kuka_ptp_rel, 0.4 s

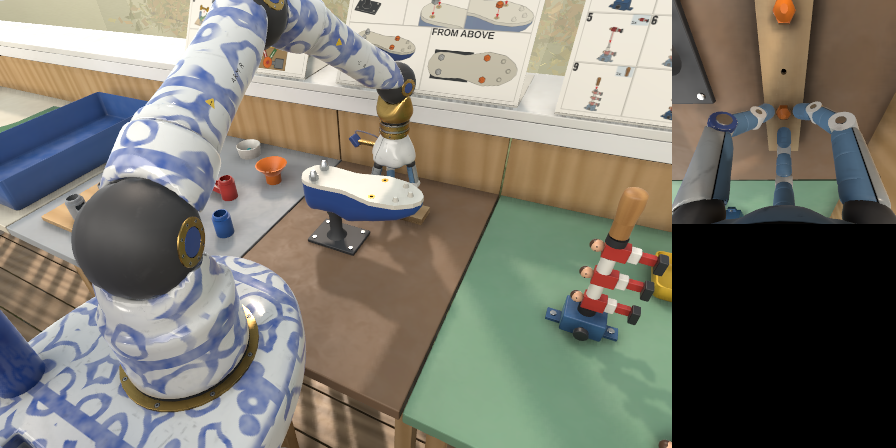R joints -18 63 -35 76 40 53 5, 622 -15 42, 0 1 -100, 86 -51 -1, 26, tips 0 -21 147, 18 10 147, -18 11 147. Torso joints 581. Base. Camera -114 -328 589, 67 42 -61, 49 -87 -7

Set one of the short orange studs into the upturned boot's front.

PTP_REL {A1 0.43, A2 1.33, A3 0.69, A4 -0.52, A5 0.34, A6 -0.96, A7 -0.08}
